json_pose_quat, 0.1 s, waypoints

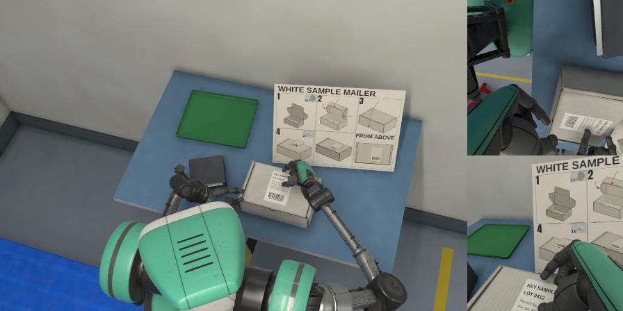R 521 -54 113, 8 70 -71, 100 -2 10, 19, tips 1 19 124, 15 64 125, 7 43 74, -10 40 66, -21 39 60. L 389 54 161, 58 -77 -26, 41 0 91, 7, tips 15 -31 124, 15 -62 125, 6 -44 74, -10 -41 66, -22 -39 59. Base. Camera -325 -298 1716, 47 23 -85, 29 -95 -10
{"right": {"position": [0.521, -0.054, 0.113], "rotation": [0.231, -0.649, -0.660, -0.300], "gripper": 0.019, "thumb": [0.001, 0.019, 0.124], "index": [0.015, 0.064, 0.125], "middle": [0.007, 0.043, 0.074], "ring": [-0.010, 0.040, 0.066], "little": [-0.021, 0.039, 0.060]}, "left": {"position": [0.389, 0.054, 0.161], "rotation": [0.600, 0.702, 0.371, 0.095], "gripper": 0.007, "thumb": [0.015, -0.031, 0.124], "index": [0.015, -0.062, 0.125], "middle": [0.006, -0.044, 0.074], "ring": [-0.010, -0.041, 0.066], "little": [-0.022, -0.039, 0.059]}, "base": [0.000, 0.000, 0.000]}

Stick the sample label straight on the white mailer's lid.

{"right": {"position": [0.482, -0.038, 0.121], "rotation": [0.242, -0.674, -0.634, -0.292], "gripper": 0.012, "thumb": [0.013, 0.028, 0.124], "index": [0.014, 0.063, 0.125], "ring": [-0.010, 0.040, 0.065]}, "left": {"position": [0.388, 0.054, 0.161], "gripper": 0.006, "thumb": [0.016, -0.031, 0.124], "index": [0.015, -0.063, 0.125], "little": [-0.021, -0.039, 0.059]}, "base": [0.000, 0.000, 0.001]}
